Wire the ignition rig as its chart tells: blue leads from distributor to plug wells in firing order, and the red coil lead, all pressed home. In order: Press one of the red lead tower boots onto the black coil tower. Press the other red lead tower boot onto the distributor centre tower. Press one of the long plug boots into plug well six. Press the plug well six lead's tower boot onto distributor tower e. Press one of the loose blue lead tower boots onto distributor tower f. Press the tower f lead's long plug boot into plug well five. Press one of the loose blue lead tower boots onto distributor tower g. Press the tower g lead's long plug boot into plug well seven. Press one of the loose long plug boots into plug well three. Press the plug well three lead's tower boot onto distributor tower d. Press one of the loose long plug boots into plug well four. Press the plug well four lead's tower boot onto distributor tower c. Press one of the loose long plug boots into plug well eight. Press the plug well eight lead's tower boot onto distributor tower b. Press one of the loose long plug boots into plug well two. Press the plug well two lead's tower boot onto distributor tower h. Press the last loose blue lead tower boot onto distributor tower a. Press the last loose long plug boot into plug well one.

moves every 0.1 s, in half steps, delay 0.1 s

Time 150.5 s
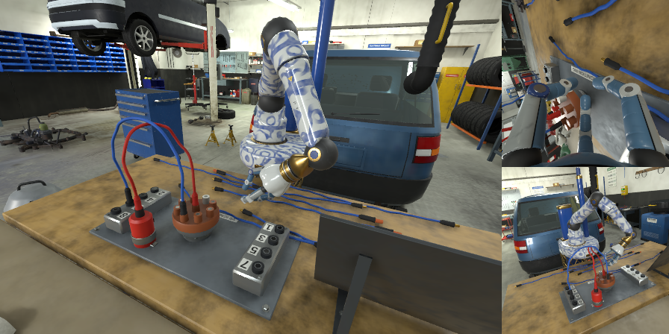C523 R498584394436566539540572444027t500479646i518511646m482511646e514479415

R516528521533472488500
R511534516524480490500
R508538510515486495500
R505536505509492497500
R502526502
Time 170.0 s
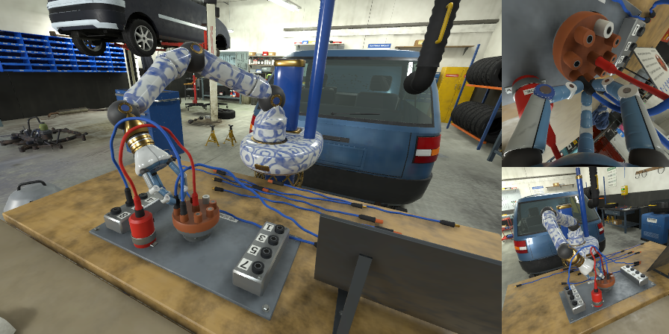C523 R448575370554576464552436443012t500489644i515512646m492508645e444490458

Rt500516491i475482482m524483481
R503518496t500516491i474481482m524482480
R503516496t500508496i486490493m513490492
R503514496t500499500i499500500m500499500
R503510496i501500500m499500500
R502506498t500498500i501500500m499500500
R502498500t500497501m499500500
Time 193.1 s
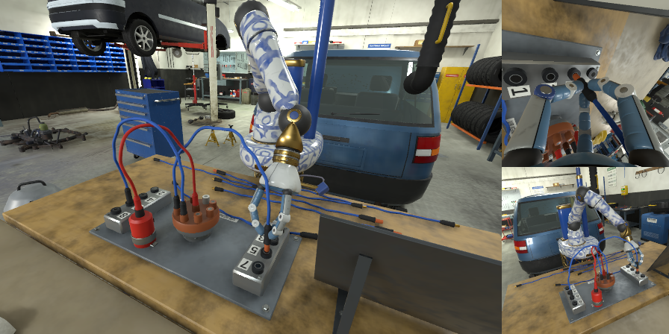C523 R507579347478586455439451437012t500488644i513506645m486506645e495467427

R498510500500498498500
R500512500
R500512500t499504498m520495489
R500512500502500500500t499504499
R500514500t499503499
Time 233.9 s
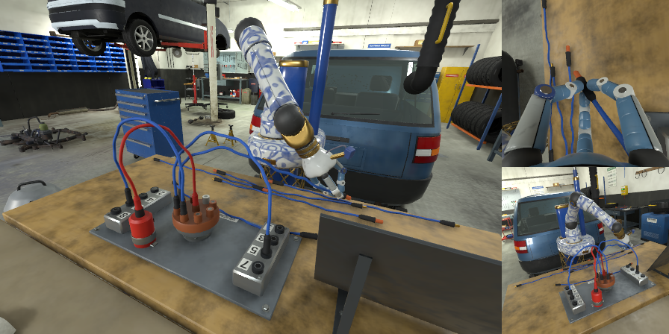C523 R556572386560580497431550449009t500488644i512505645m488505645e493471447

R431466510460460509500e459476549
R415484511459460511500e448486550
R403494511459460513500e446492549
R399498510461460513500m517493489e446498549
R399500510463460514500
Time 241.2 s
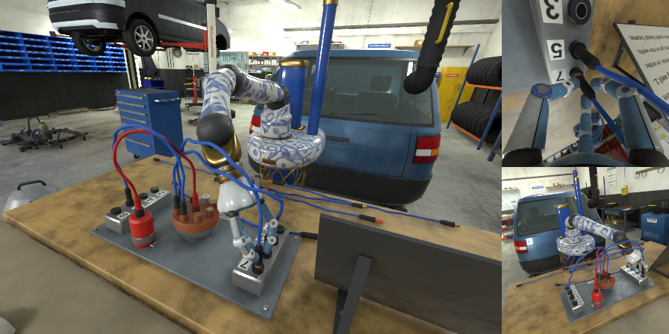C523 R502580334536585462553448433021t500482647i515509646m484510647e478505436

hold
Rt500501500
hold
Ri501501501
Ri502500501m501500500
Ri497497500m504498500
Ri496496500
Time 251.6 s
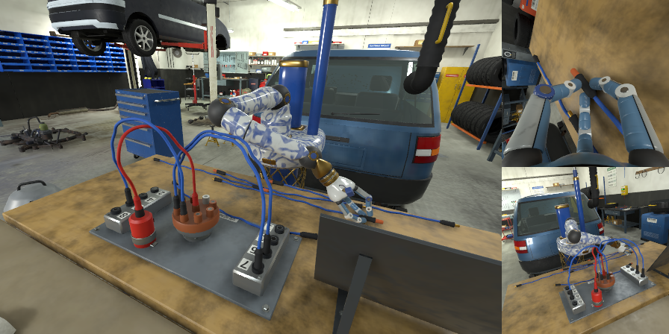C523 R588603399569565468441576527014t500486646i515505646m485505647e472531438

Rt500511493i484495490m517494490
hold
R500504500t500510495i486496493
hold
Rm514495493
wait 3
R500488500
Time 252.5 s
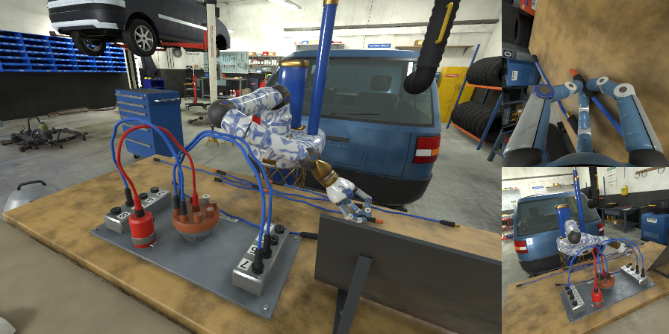C523 R588603399569565468441576527009t500487644i512504644m488504645e472532438

R500472500
R502462500t500508496i487495493
R502464500i487494493m514493492
R502478500t500507497
R500490500
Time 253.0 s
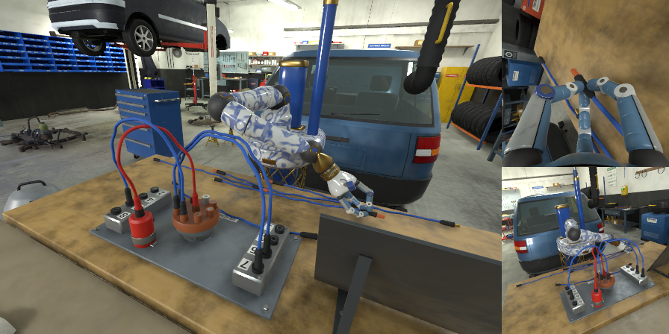C523 R588596399569565468441576527009t500489644i512504644m488504645e472525438

R500498500
hold
Rt500507496
hold
hold
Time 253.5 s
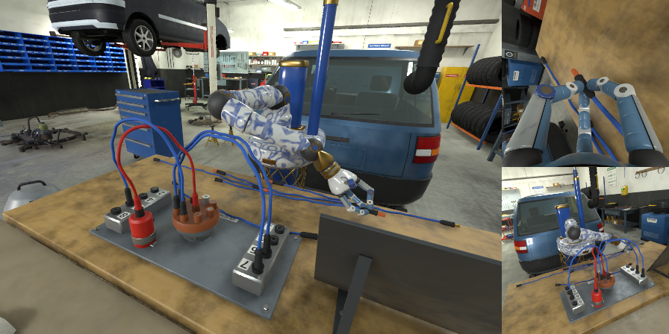C523 R588596399569565468441576527009t500489644i512504644m488504645e472524438

hold
hold
R496494497499498504500
R493488495497498506500
R482480489494496513500
R469474482492494523500m514493491
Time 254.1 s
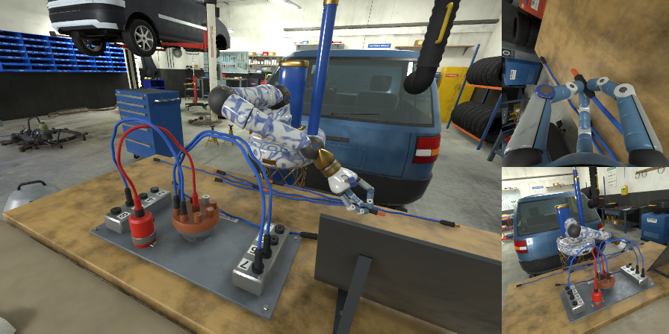C523 R586593397566568468437573525009t500489644i512504644m488504645e473517437

R454468471488490532500e544362502
R443464465484486542500e567336514
R434458458483482550500e599322528
R430454449482482554500e601348537
R426454446484480554500e565406532
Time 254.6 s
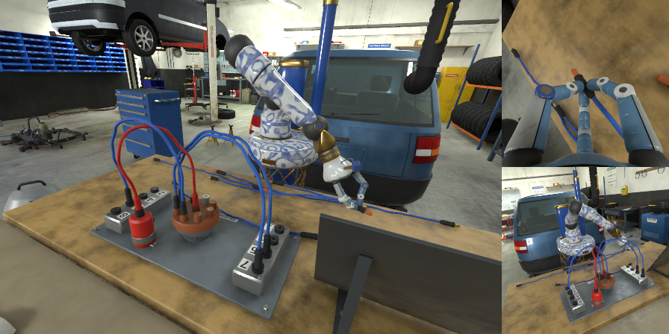C523 R570584388541584465411545506009t500489644i512504644m488504645e491478442

R424456450488478557500i488494493
R423460452492478557500
R425462452494478558500
R423462452496478558500
R421462451498476558500
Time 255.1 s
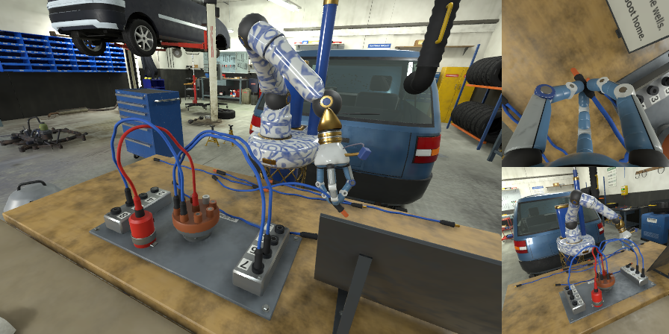C523 R548573375503593464401497484009t500489644i512504644m488504645e498470445

R423462452500476559500
R423464452502478557500
R425468452504480556500
R427474454507480554500
R436486460508484546500
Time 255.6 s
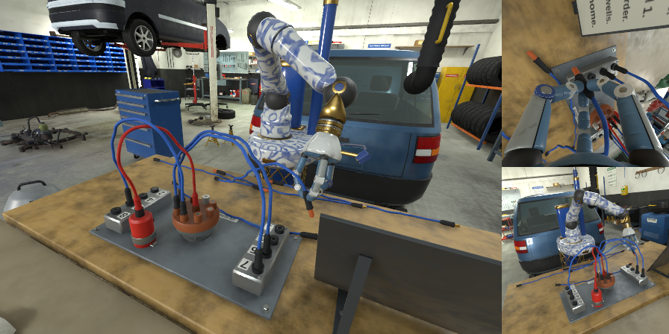C523 R527564363466587465420453463009t500489644i512504644m488503645e505471442

R445500466505488538500
R456518472504492525500
R467532480503496517500i489493494
R478536486
R488534490
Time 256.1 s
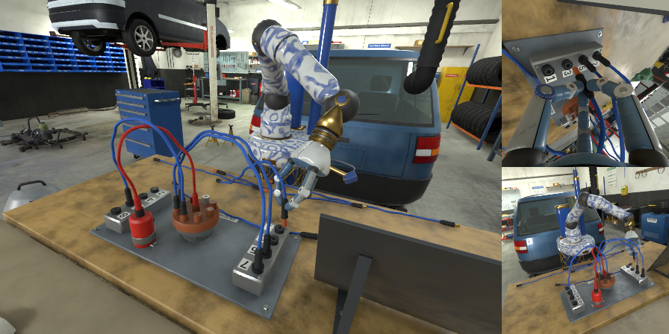C523 R516568356451580466433440455009t500489644i512504644m488503645e507477436

R491524494
R494514497
R498508500
hold
hold
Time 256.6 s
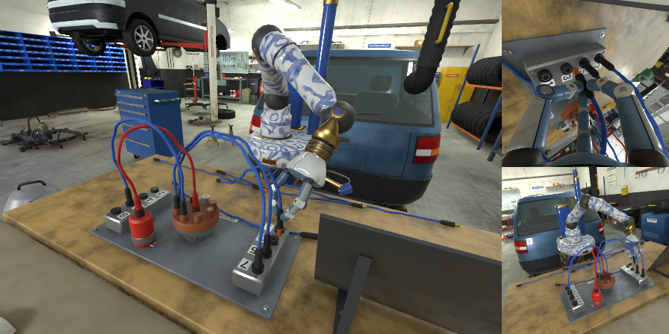C523 R515572355451580465433440456009t500489644i512504644m488503645e507479435

hold
R495504503504498501500
R493510507510498500500i490493494m515495491
R490514508512500500500
R490512508512502500500
R493506505508500499500
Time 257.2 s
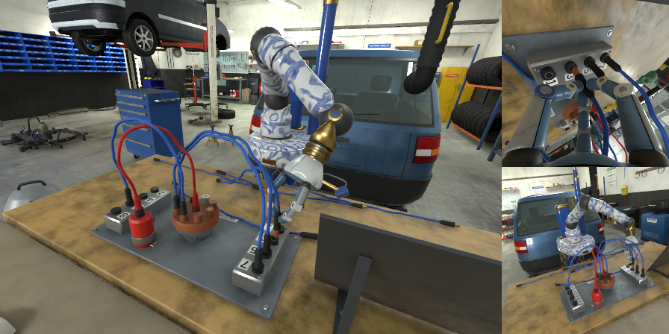C523 R513575357451583472434444451010t500488644i513503644m487503645e506481434

R498502502i487495493m516495491
hold
hold
hold
hold
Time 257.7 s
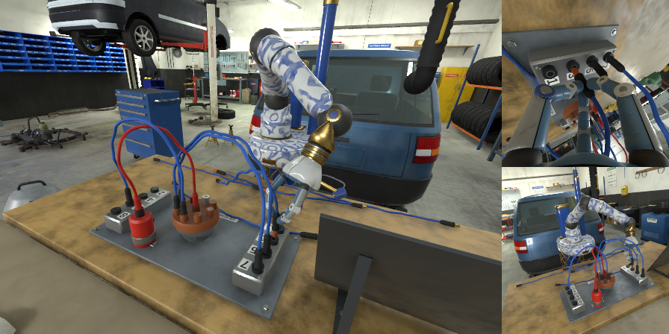C523 R513575357452583473434445450010t500488644i514503645m487504645e506481434

hold
Ri486495493
R500500500
R500502498
R499506496
R496506497i486496493
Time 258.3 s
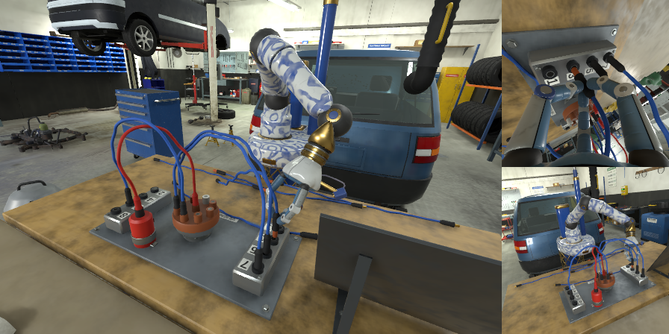C523 R513576357452583473433445450010t500488644i514503645m487504645e506482433

R494506501
R494506501
R498508502498500500500
R500508502496500499500t500507497i485496493m517495490
R501510504496500499500
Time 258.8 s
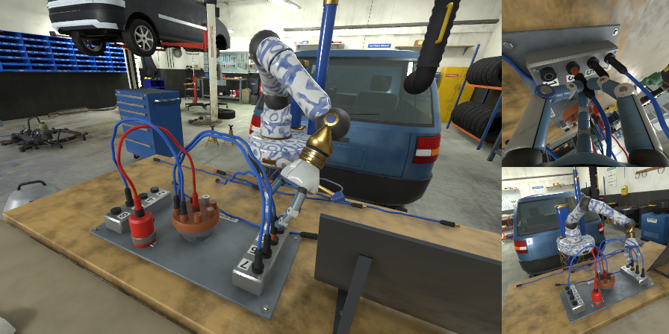C523 R512578357452583472433444450010t500488644i514504645m487504645e505483433

R501510504496500501500
R500512502m518495490
R500514502
R500516502500500498500t500505497i485494492
R498516500498500500500
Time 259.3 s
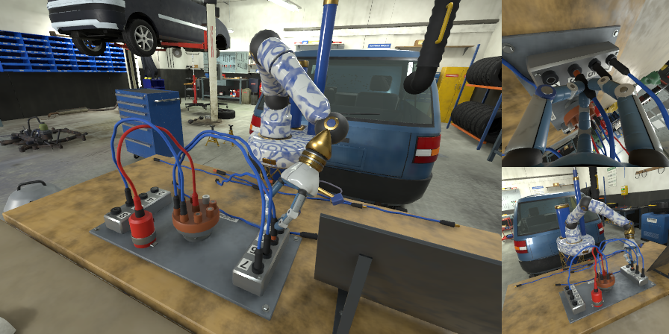C523 R512580357451582469434443452010t500490644i514505645m487505645e506483433

R498512502
hold
Rt500504498i485494493
R498508500
hold
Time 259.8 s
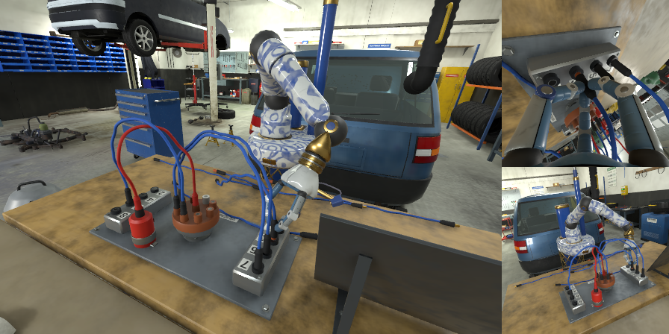C523 R512581357451581468434442453010t500490643i514505645m487506645e506483433

R500506500t500502499i492497497m509496495
R500500498t500501500i499500500m501500500
R500496498t500499500i501500500m499500500
R498496498
R494494497
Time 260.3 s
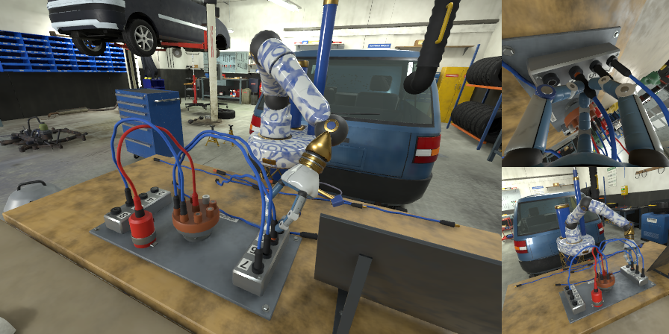C523 R512580357451582469434442452013t500489644i516505645m485506646e506483433

R494494497
R494494497m502501499
Ri498501500
Rt500503498
Rt500504498m502501500
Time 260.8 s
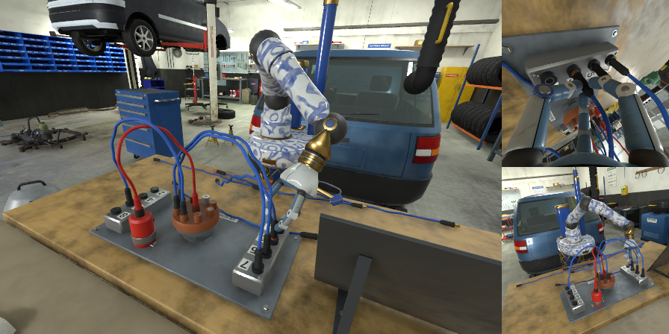C523 R512580357452582469434442452012t500487644i514504645m487505645e505483433

Rt500505498i498501499
Ri488498495m511497495
Rt500514492i477491486m522490486
Rt500522486i469486477m530485477
Ri470486478m529486478
hold
Rt500520488
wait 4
R500504502495502503500
R501510504491502506500
R501516504491500506500
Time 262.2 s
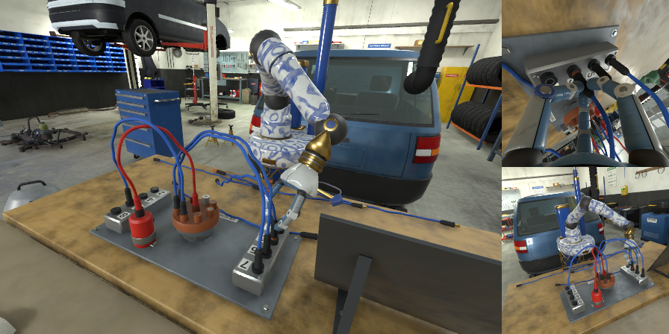C523 R512580357450580467434440455009t500489643i513504644m488505644e506482433

R500520502493500505500
R498524500
R496528499t500516489i470485477m528484477
Rt500517489m528484478
R496516499
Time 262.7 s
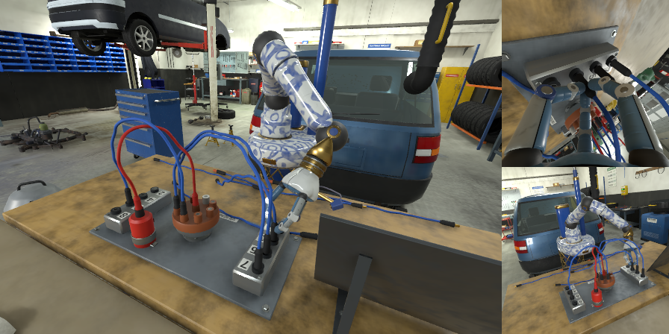C523 R512582357448577464436437457009t500491642i514506645m488507644e508483432

hold
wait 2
R496510499t500509495i483491491m515491491
R498508500t500501500i499500500m501500500
R498504498t500499500i501500500m499500500
R500500498t500498500i501500500m499500500e494504499
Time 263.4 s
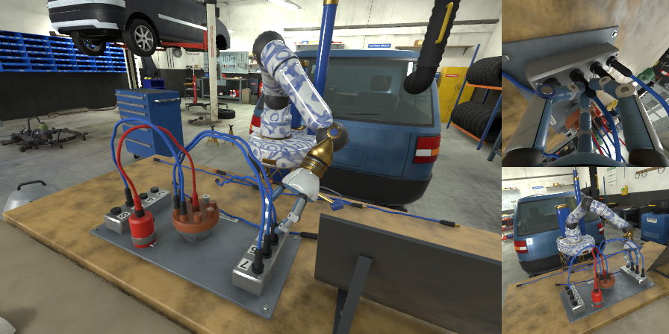C523 R513583357448578464436437456012t500491643i515507646m486508645e508483432

R500496498t500497500i501501500m499500500
R500494498m500501500
Rt500498500
R502498500t500499500m500502499
R505498505
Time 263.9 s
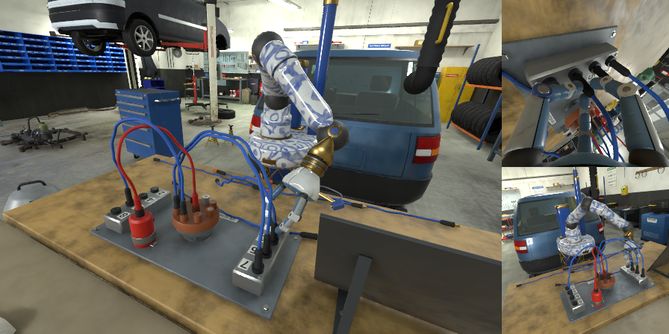C523 R513582357448578464436437456017t500487643i516508646m484508645e507484432

R513494508m501501499
R523486516
R534478526
R544470540t500497502i501501500m499500501
R549466554t500494503i502502501m498501502
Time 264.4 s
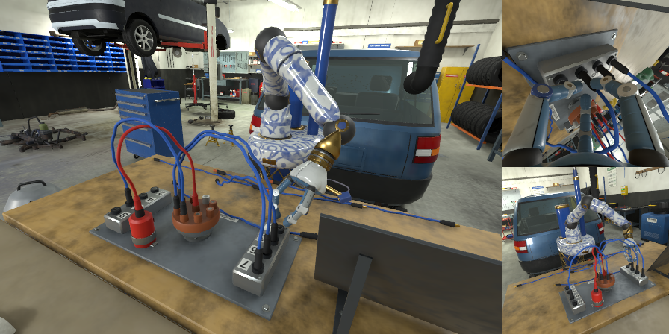C523 R520577363448577464436437457018t500486643i516508646m484509645e510479434

R549464566t500494503i502502501m497501502
R547466578t500495502i502502501
R544470585t500497501
R539472586e512462533
R534476579t500499500
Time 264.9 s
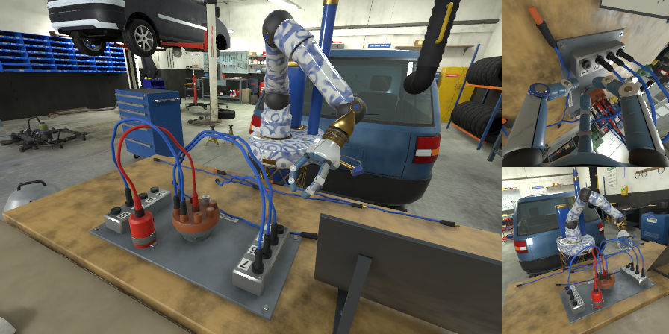C523 R532568382448577463436436457026t500479646i519510647m482510647e515467443

R528480570t500499500i500501500
R523486551
R515492531
R506496513
hold
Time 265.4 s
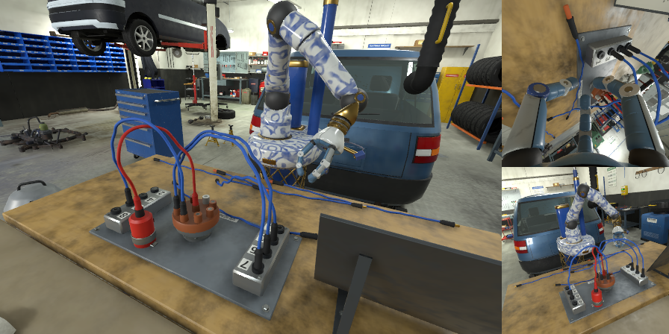C523 R537565394448577463436436457027t500478646i519511647m482510647e518462448

R500500502502500500500
hold
hold
R498502498500500498500
R497506491499498496500
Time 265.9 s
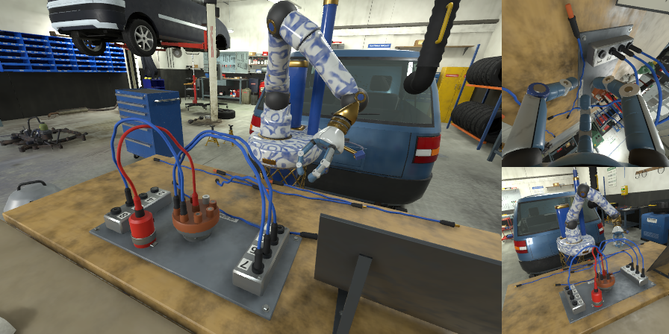C523 R537565394448578464436437456027t500478646i519511647m482510647e518462448

R495514483497496491500e496498501
R494520475494494487500e495496505
R493524470493490482500e490494508
R490528466494488479500e486492510
R486530465495486473500e486490512
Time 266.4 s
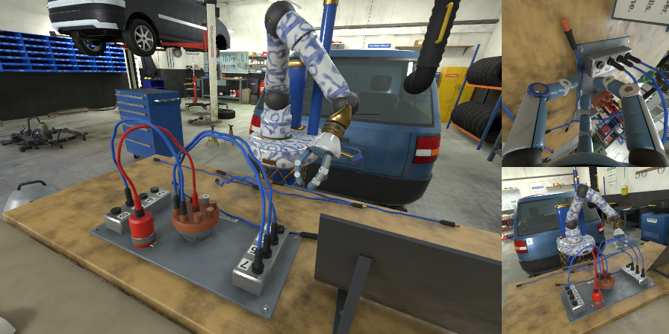C523 R536571387461582457431443455027t500478646i519511647m482510647e516461448

R485532469495482471500e483490515
R484532477498480467500e481490517
R482530487500476465500e478488518
R479526494502468466500e478490518
R472522495502456476500e477496512
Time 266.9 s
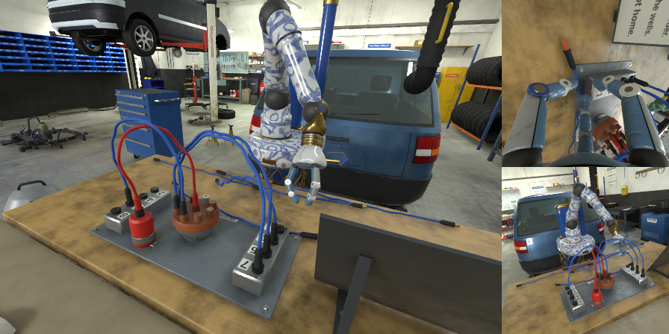C523 R532580381494587452428463441027t500478646i519511647m482510647e511459452

R465520502504444489500e479502504
R454526520511438498500
R441534548520438504500e478506498
R423538576529440507500e482506499
R407536599538444513500e484506499
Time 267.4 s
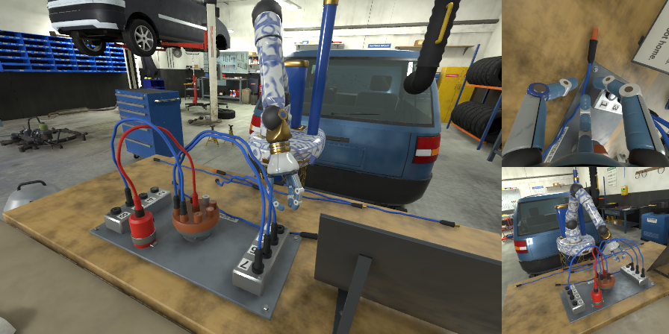C523 R520588390520593468468476408027t500478646i519511647m482510647e505460453

R389532618546448516500e486506498
R379522629550454517500e491506496
R375508632553462520500e492506497
R373494630553468522500e492506497
R379482620551474523500e495506495
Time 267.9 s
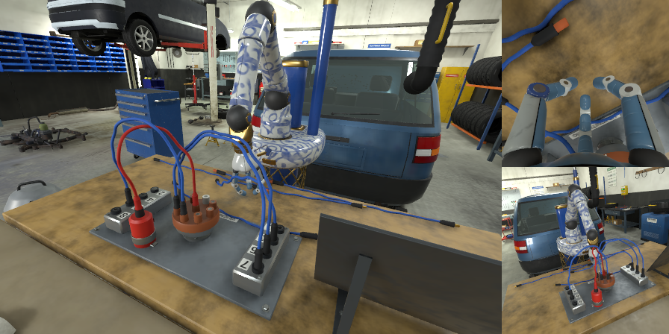C523 R489592425510598517508516402027t500478646i519511647m482510647e501461454

R391474606547480523500e495506495
R407470589543484520500e497506493
R424470570536488517500e497506493
R446474549524492512500
R468484529515496509500
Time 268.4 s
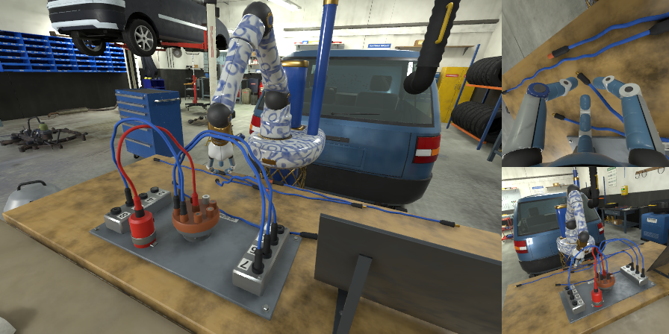C523 R467585448493587548516549414027t500478646i519511647m482510647e499461454

R488492512
R498498502504498503500
hold
hold
R500506500
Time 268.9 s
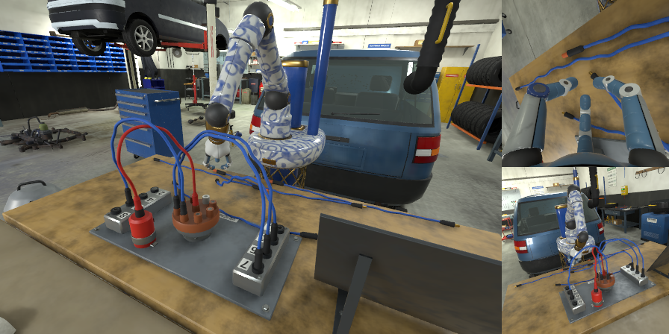C523 R465584450490585551516552416027t500478646i519511647m482510647e499462453

R500514500
R500522498
R500528498
R502532500
R500532500
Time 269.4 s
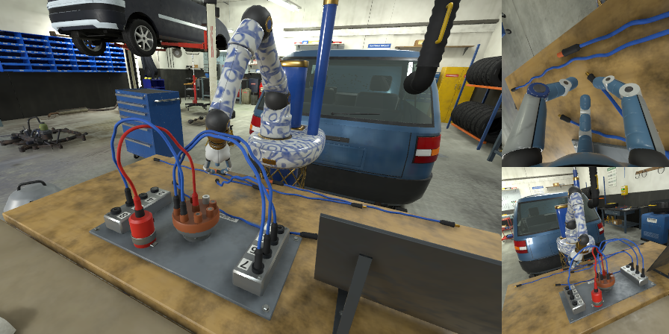C523 R465590450490585551516552416027t500478646i519511647m482510647e498466449

R500524500
R500516500
hold
R500502500
hold
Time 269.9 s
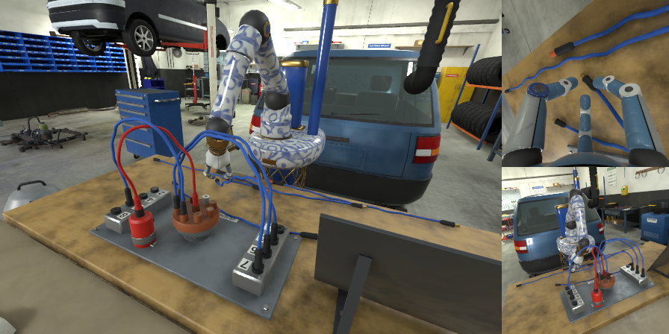C523 R465594450490585551516552416027t500478646i519511647m482510647e497468447

hold
R500504502496500499500
R498508502491498496500
R495512503485494495500
R495516505480494496500
R497514506482496497500
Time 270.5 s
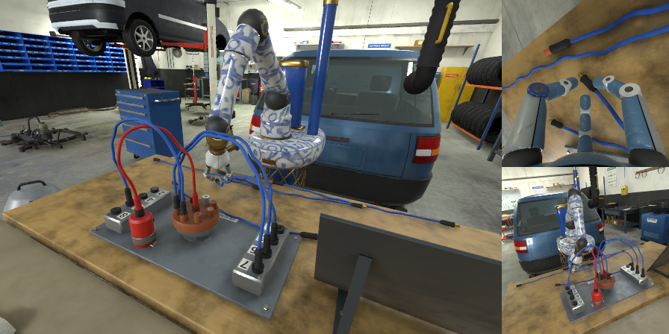C523 R464597450491590542519543412027t500478646i519511647m482510647e495466450

R497510504486496498500
R500506502
R500502500
hold
hold
hold
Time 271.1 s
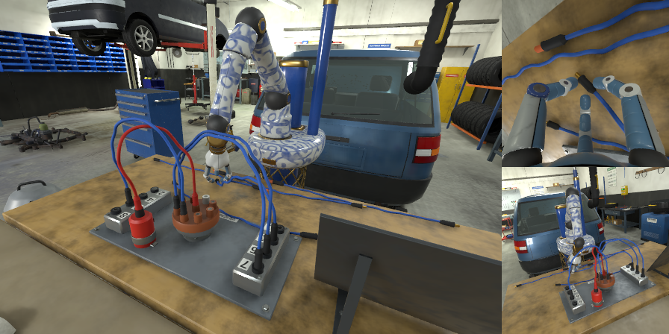C523 R464598451491593536521537410027t500478646i519511647m482510647e494465452

R500502500
R500504500
R500508502
R500510502
R500510502
R500510500
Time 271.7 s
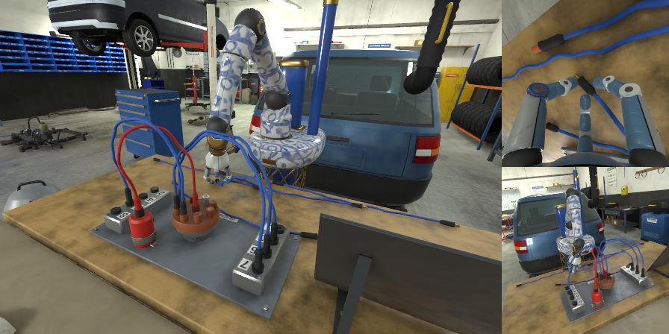C523 R464600451491593536521537410027t500478646i519511647m482510647e493467451

R500510500
R500510502
R500510502
R500498500m499501500
Ri501501501
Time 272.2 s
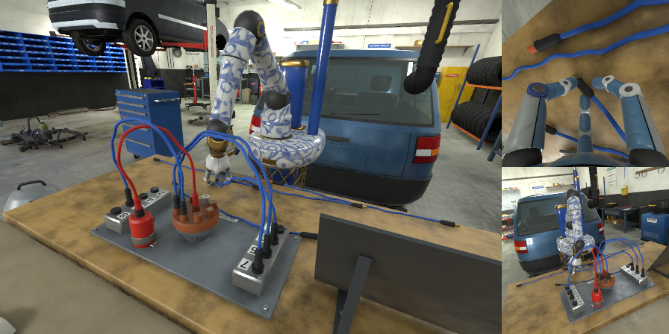C523 R464601451491593536521537410027t500478646i518510646m482510646e493468450

hold
hold
hold
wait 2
R500508502t500505500i495497500m505498500
R500514502t500511500i490494500m509495500
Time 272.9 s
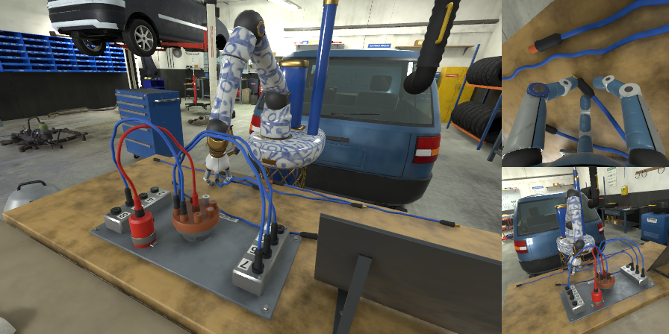C523 R464601451491593536521537410028t500478646i519511647m481511646e493468450

R500514502t500501499i498499499m502499499
Rt500503497i497499497m503499497
R500514500498500498500
Rt500504499m502500499
hold
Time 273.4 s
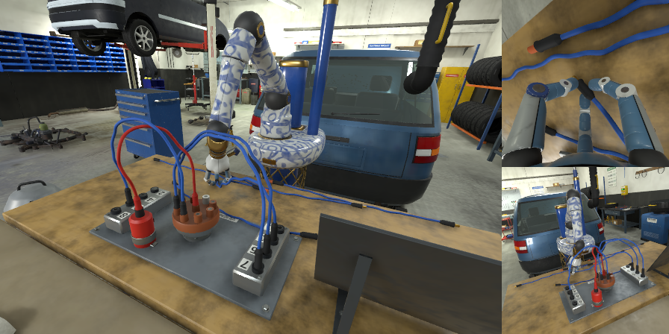C523 R464602451491593537521538410019t500479645i513507644m486508644e492469449

hold
hold
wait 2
R500492500
R500476500
R500464502t500504499i498499499m503498499
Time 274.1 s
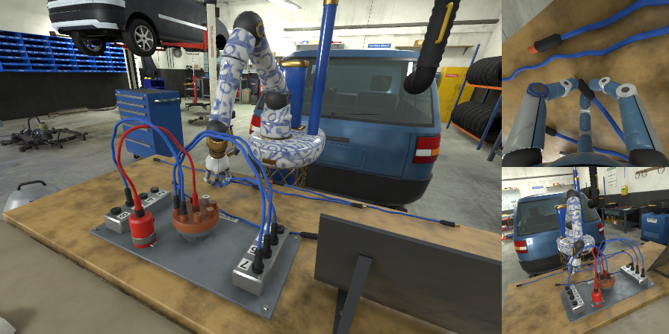C523 R464601451492593537521537410018t500481645i513507645m485508645e493467451

R500462502t500504499i495498498m505497498
R500476502t500504498i494497497m506497497
R500490500t500505498i493496497m507497497
Rt500505498i492496496m509496496
Rt500506498i491496496
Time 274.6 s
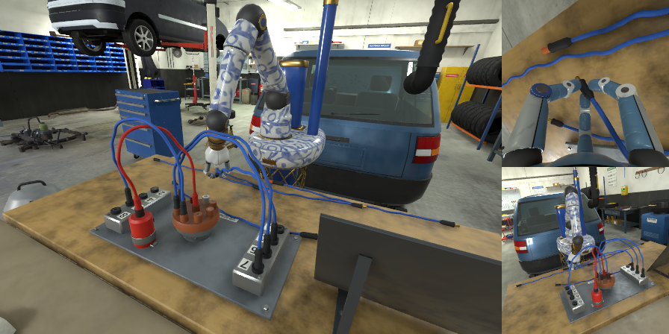C523 R464595451492593536521537410014t500485644i513506644m486507644e494463455

Ri489496495m510495495
Rt500506497i488495494m511495494
Rt500507497i488495493m513494493
Ri487495493m514494493
Rt500508496i486494492m515494492
